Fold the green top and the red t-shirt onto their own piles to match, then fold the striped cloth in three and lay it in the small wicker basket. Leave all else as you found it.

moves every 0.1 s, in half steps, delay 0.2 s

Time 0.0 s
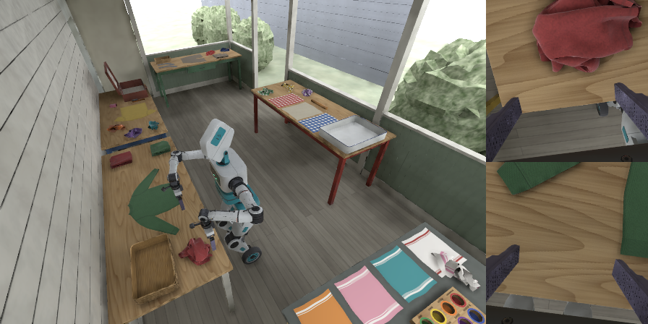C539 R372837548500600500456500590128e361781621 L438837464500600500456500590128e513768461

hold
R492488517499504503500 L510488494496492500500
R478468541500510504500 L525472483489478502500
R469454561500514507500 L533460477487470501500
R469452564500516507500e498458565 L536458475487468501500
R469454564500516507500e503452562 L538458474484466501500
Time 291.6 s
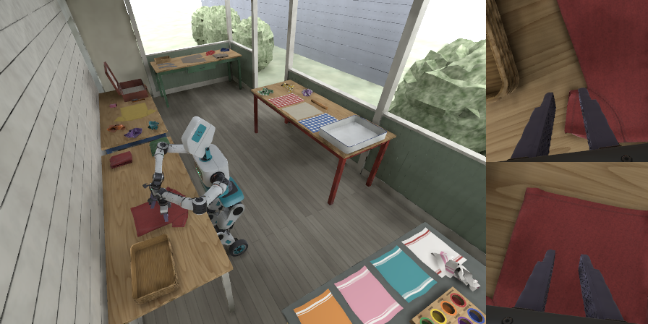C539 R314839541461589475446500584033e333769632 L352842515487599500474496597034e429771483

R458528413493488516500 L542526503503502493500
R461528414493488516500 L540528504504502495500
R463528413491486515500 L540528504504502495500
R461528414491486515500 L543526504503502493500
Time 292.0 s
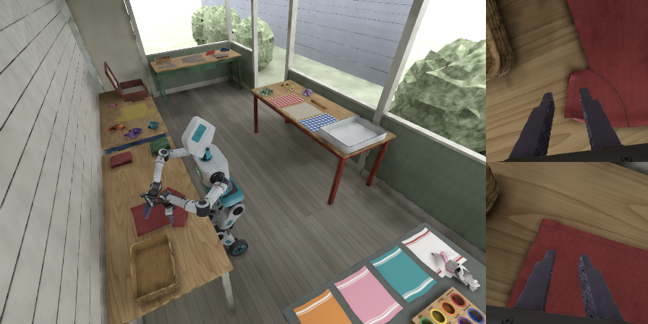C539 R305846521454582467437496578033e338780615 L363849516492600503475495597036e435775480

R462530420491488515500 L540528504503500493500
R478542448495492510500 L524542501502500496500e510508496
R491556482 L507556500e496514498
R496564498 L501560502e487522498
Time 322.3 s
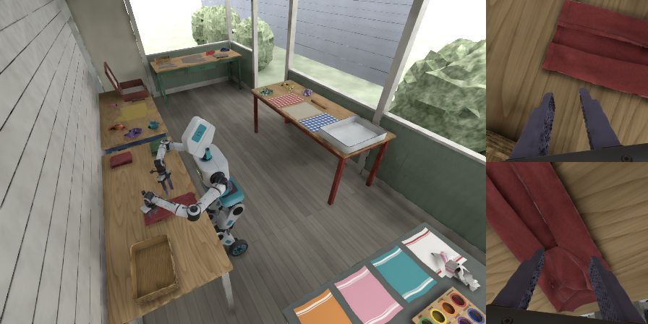C539 R340843585515596478525518595061e324788674 L326834520473594523563499578035e415790486

R453500477500530488495 L493512511500516500500
R454506472502530487500 L491512512500514500500
R454504472502530487496 L490512513501514502500
R456502471500530488500 L490510513501516502500
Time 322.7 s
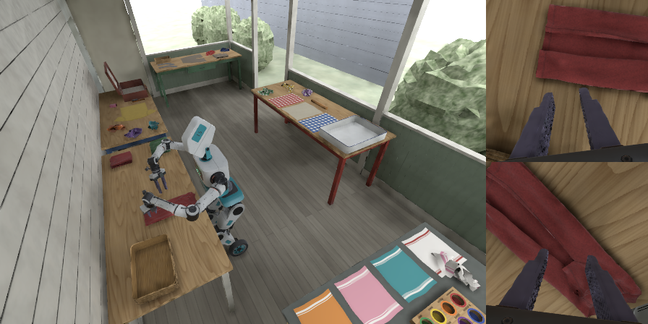C539 R328840583516594471547519586052e324789676 L325836523476593527573499569035e412791487

R456504471500530488497 L491510512500516500500
R454504472500530488500 L491512512500514500500
R454504472500530488495 L491512512501514502500
R455504469499530487500 L490512513501516502500
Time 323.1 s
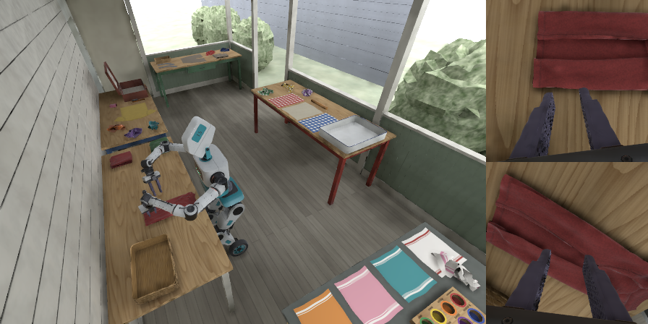C539 R318840576518593468567512573045e323790670 L323838526479593530580499559035e409793489

R455504469499530487496 L491512512500516500500
R454502472500530488500 L491512512500514500500
R458502474501528490500 L493510511500514500500
R473502483499518494500 L495506508
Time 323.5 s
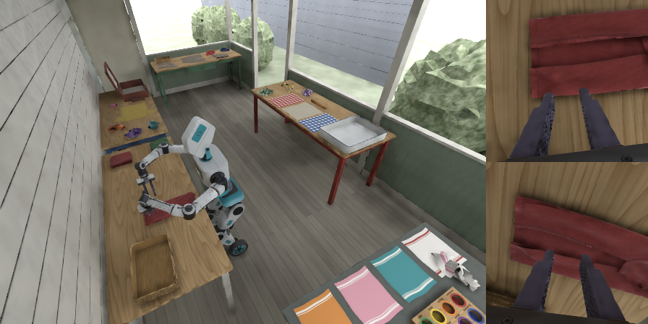C539 R307841569520591463584503554036e323791662 L321841529482593533587499549035e405795493

hold
hold
R500500500
R498504497 L496504500
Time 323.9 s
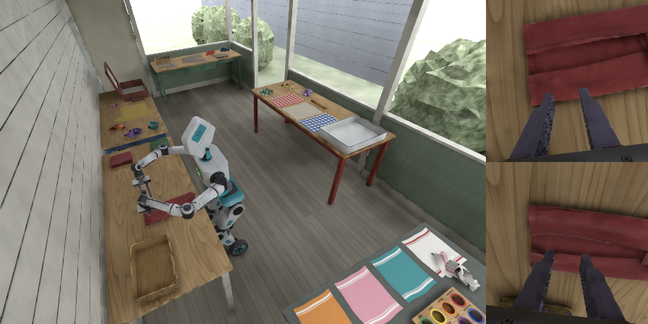C539 R302842566520590460590500544036e323792660 L320842530484593534590499544035e403795494

R488522481502500499500 L475522506
R479542466 L455542511502500499500
R475554459502500499500 L446552515
R473552460 L445552513502500499500
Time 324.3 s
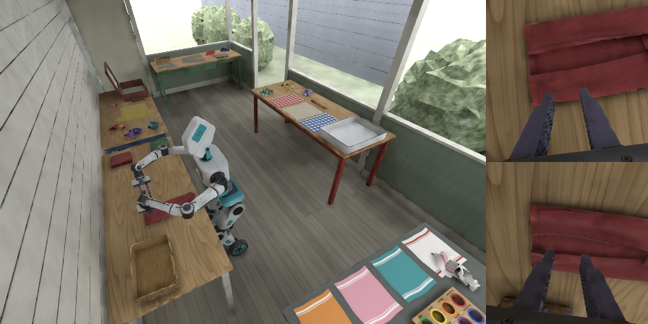C539 R301843565520590461590500544036e323792657 L318844531484593534590499544035e401796495

R476554472500500500500 L458554505500500500500
R478560483 L471560494
R479562489 L478562490498500501500
R480556491 L480556491
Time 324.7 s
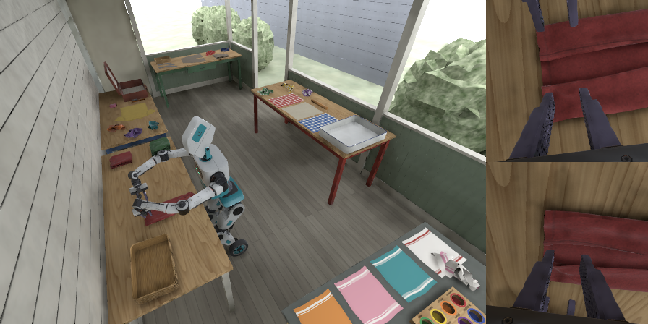C539 R295857557521590462590498544036e324799643 L307857533486593535590497544035e391801508

R487536494 L489534493
hold
hold
hold
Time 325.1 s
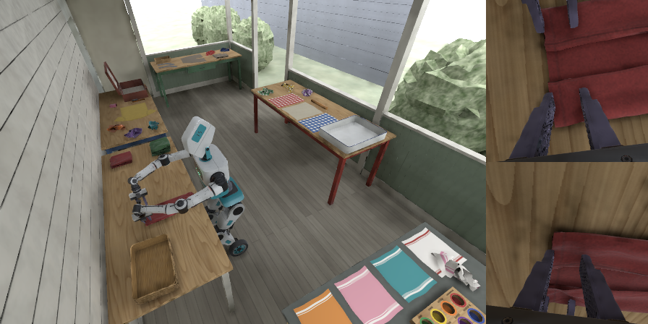C539 R292867555521590461590498544036e326803639 L303867531486593535590497544035e388804512

hold
hold
R501508502 L500508500
R501516502 L499516498
R502520503 L501520497
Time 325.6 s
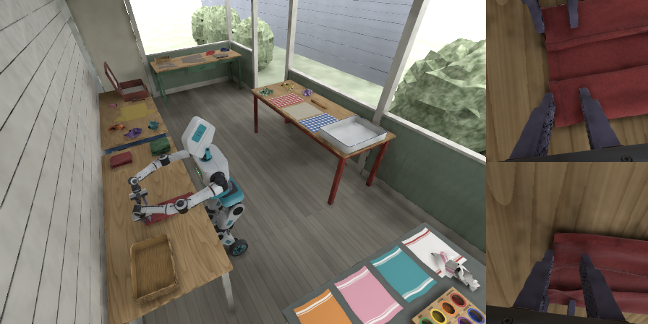C539 R292866555520590461590499544036e326803639 L304867531485593534590498544035e389804512

R502516503500500500490 L502518499500500500490
R504510502500500500490 L504512500500500500490
R504510502502500499490 L504510500499500498490
R505510504 L506510501e504498495
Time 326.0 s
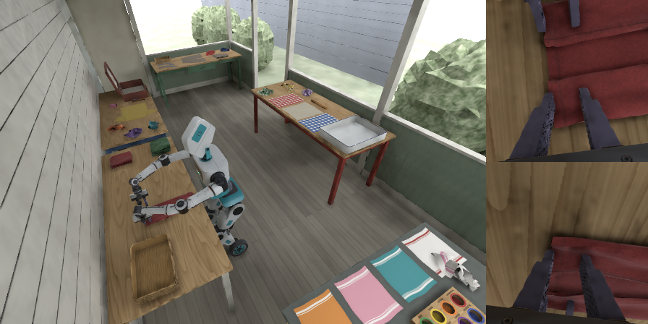C539 R292869555520590461590499544036e326804640 L303869531485593534590498544035e389806512

R506510506502500499490 L507510503501500497490e506498494
R506510506 L508510502501500497490
R507510503501500497490 L508510502501500497490
R507510503 L507510503501500497494
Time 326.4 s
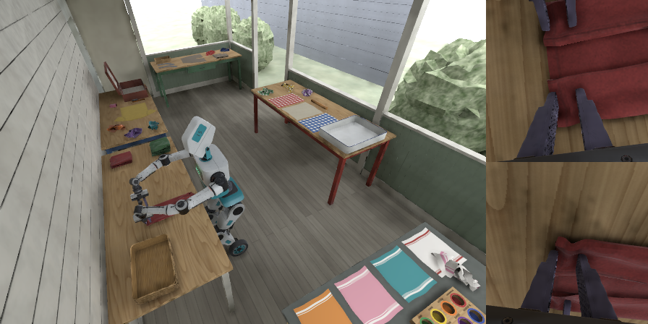C539 R293869556520590461590500544026e325804641 L304870531484593534590499544025e389805511

R506510506502500499492 L507510503501500497492
R506510506 L508510502
R505510504 L508510502
R507510503 L507510503
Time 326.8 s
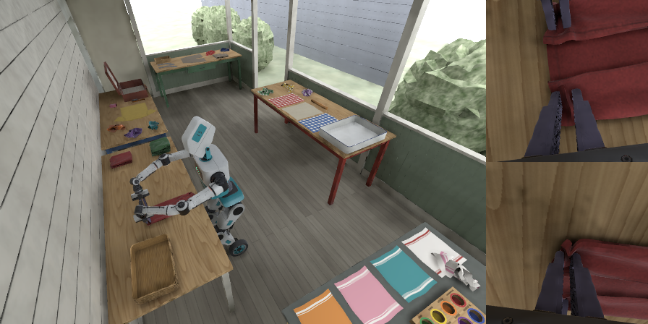C539 R294869556520590460590499544009e325805643 L305869532485593534590499544016e390805509

R507510503 L507510503
hold
hold
hold
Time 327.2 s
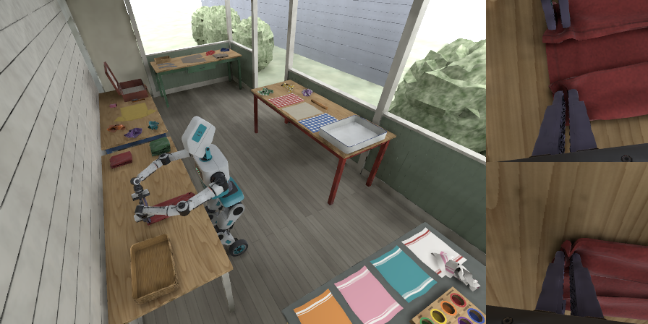C539 R295869557520590460590500544009e325805644 L306870532485593534590499544007e391806508

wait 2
R505486504502500496500 L507488503501500497500
R510464505504500495500 L509464504
R513448506502500496495 L513448506502500496495
R520444509e493464519 L519444512502500496500
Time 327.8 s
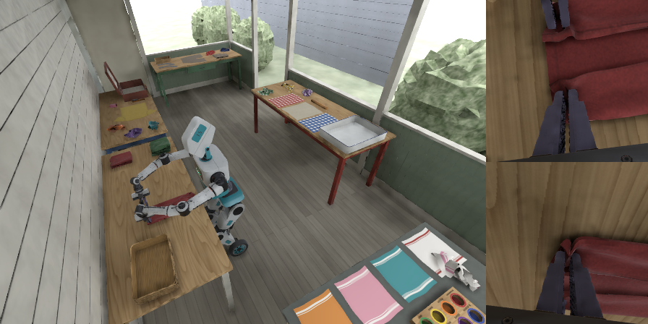C539 R295867557521590461590498544008e325804644 L307868532486593535590498544006e392805508

R526446515501500497500e491468524 L526446515
R533448515502498496500e495474526 L533450515501500497500
R538452519 L539452518502500496500
R542456523502500496500 L544456522
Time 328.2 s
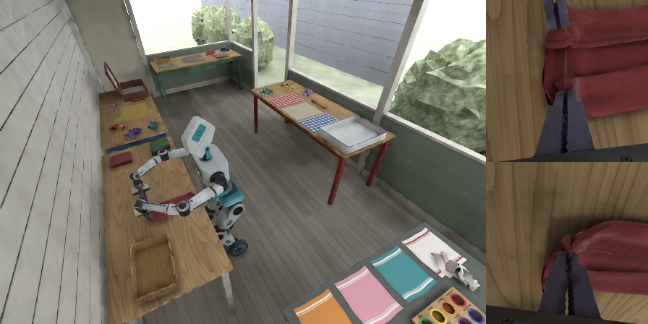C539 R301854560523590462590495544005e323796650 L312854535487593535590496544003e395800502

R548456525501500494500 L546456526502500496500e527480472
R553460526 L553460529
R557466528502500496500 L558466530502502496500
R556472527 L557472528502502496500
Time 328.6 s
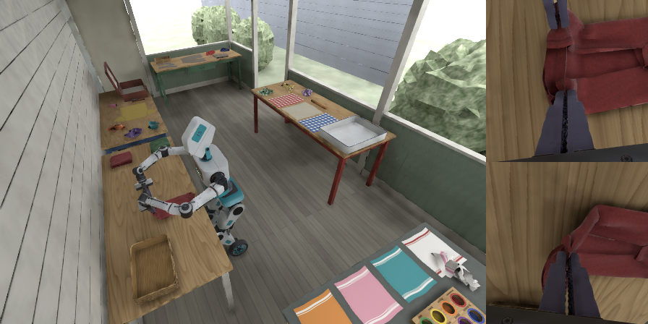C539 R310846564525590463589493544005e323793657 L321846540489593536589493545003e399797497

R537484517 L537484517502500496500
R513494506
R500500500
hold
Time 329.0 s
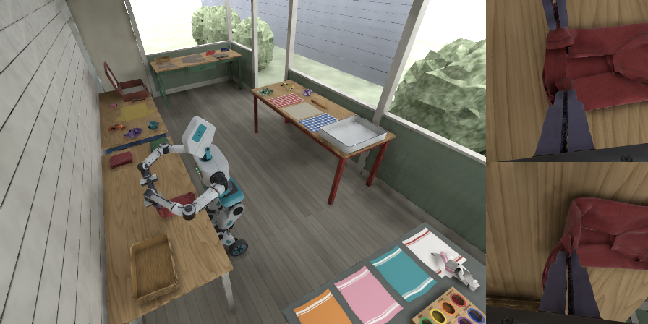C539 R319841569526590464590492544005e323791664 L331841544491592537589491544003e405796492

L500500500
R501500502499500498500 L501500502
R522494512501500497500 L522492512
R550484524 L551484525501500497500
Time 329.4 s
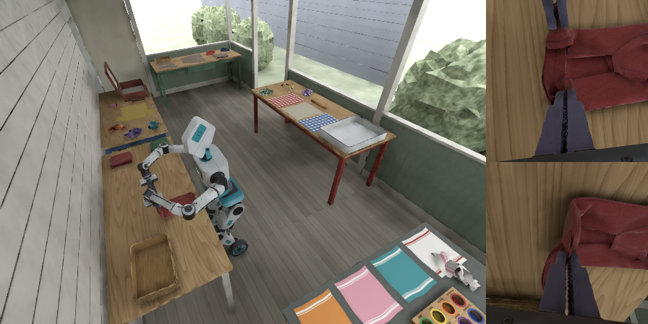C539 R319841569526590464589492544005e323791664 L331841544491592537589491544003e405796492

R567480532502500499500 L568482534502500496500e530492477
R570486534502500496500 L571486536
R569494535501498494500 L570494537502502496500
R569498535501498494500 L569498535501502494500
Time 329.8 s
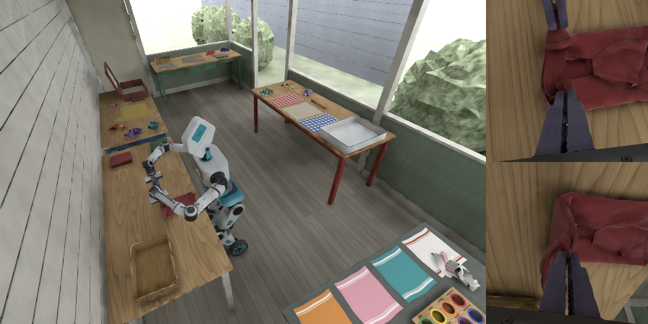C539 R330838574527590465590490544005e323789670 L342838550492592538589490544003e409795489

R569504535502500496500 L569504535503500493500
R568508534502500496500 L569508535
R567512532502500496500e508496528 L566514535502500496500
R564518531501500494500 L562518532502502496500e522504489
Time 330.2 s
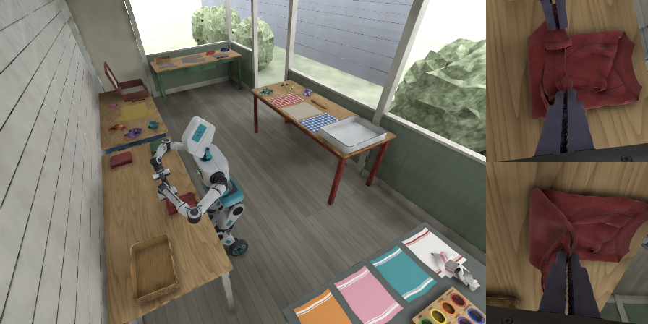C539 R347838582529589466589488544005e325790680 L358839559494592539589487544003e417796484

R558524530502498496500 L560524529502502496500
R554528528502498496500 L557526528502500496500
R551532525502500496500 L552532527501500494500
R547536523502500496500 L545536524
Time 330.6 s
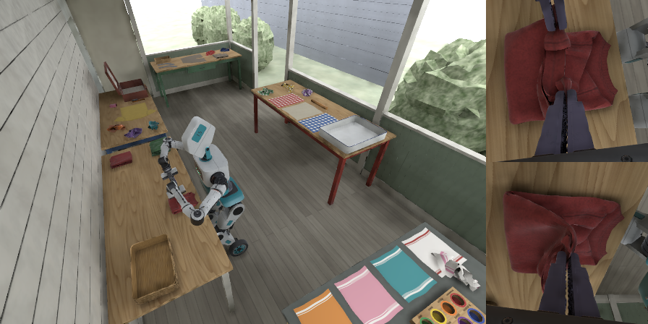C539 R358842588531589467589485544005e326790684 L370843564496592540589485543003e420797482

R540540520502500496500 L539540521502500496500
R535544519502500496500 L537544517
R528546515502500496500 L530546514502500496500
R523548511 L523548511
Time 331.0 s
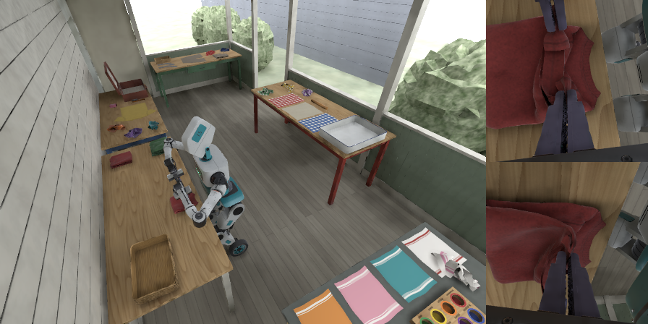C539 R368850593533589468588482543005e327793687 L380851569499591541588482543003e423801481

R516550507501500497500 L514550508501500497500
R510550505500500496500 L510552505501500497500
R505536504501500497500 L504536502
hold
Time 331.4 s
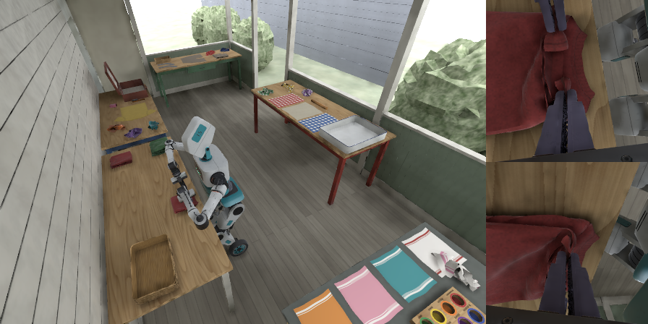C539 R373862595536588469588480544005e328800689 L385863572501591542588479543003e426809481

hold
R498500501
hold
hold
L500500500502500499500
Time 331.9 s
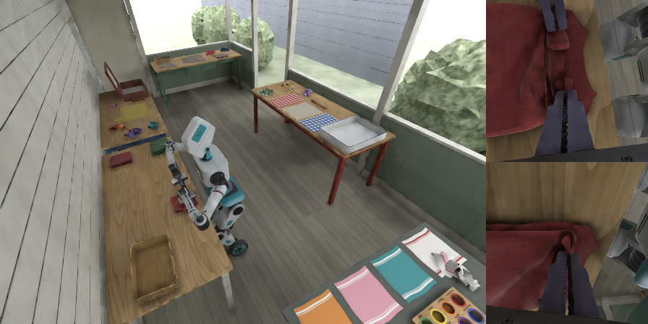C539 R373864595536588469588480543005e328801689 L385865572501591542588479543003e426809481

R500500500500500500510 L500500500502500499510
R500500500500500500504 L500500500500500500505
R500500500500500500508 L501500502500500500509
hold
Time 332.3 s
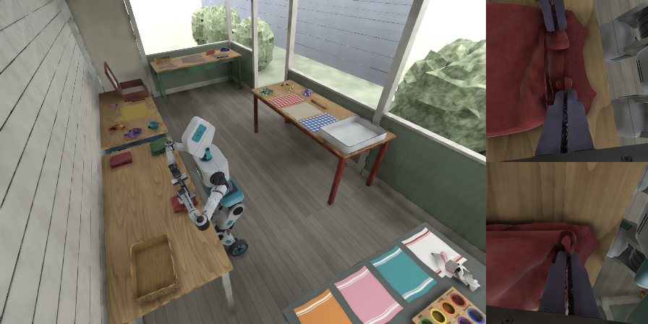C539 R373864595536588469588480543007e328801689 L385865572501591542588479543003e426809481

R502500499 L501498502
hold
hold
hold
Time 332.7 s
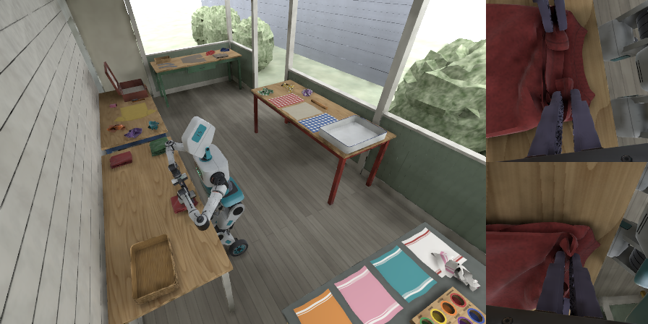C539 R373864595536588469588480543012e328801689 L385864572501591543588479543012e426809481

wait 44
R500500500500500500506 L500500500500500500506
hold
R501498502 L502500499
Le500492500
hold
hold
hold
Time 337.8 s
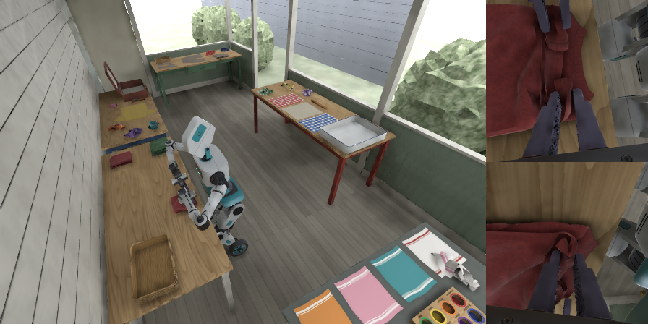C539 R373864595536588469588480543019e328801689 L385864572501591542588479543018e426808481

L500500500
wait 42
R500500500500500500506 L500500500500500500506
hold
hold
hold
hold
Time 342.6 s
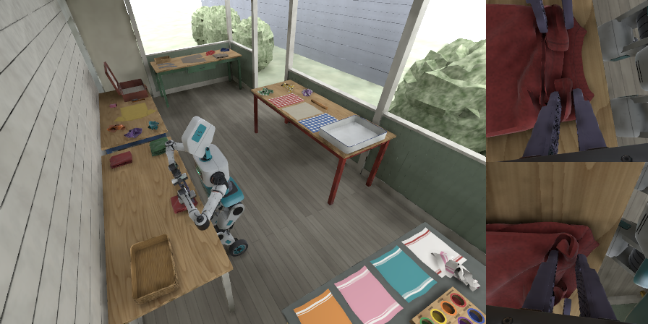C539 R373864595536588469588480543025e328801689 L385864572501591542588479543018e426808481

hold
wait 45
R506498501502500499500 L507498503
R513496506502500496500 L513496506501500497500
R517496508502500496500 L516496507502500496500
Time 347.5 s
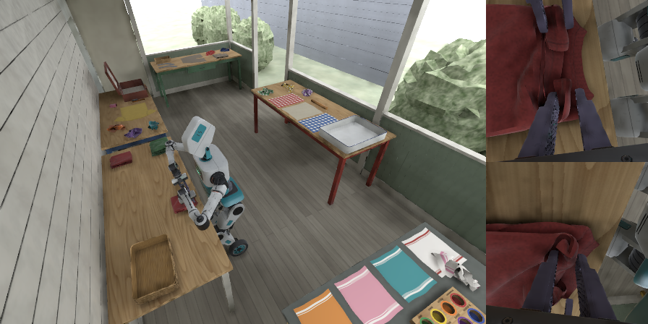C539 R373864595536588469588479543025e328801689 L385864572501591542588478543024e426808481

R515496509502500496503 L517494508502500496503
R510480505 L510480505
R499456498499500498506e499476503 L498456501501500497506
R492440495e499466498 L491440496
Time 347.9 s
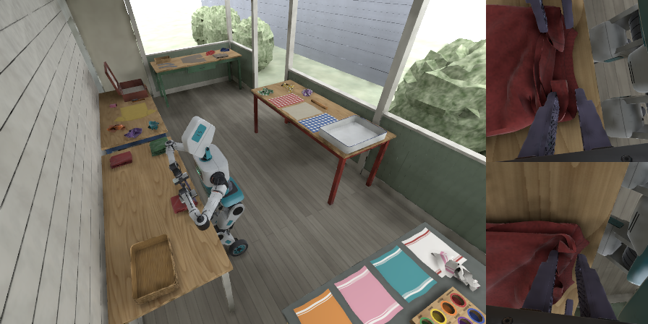C539 R377863597539587470587476543025e328801689 L389863573503590544587476543024e427808481

R488436496502500499505 L490438495500500500506
R472446493500500500500 L479448480
R447462490498500501506 L458460455498500501505
R427470488 L446468439
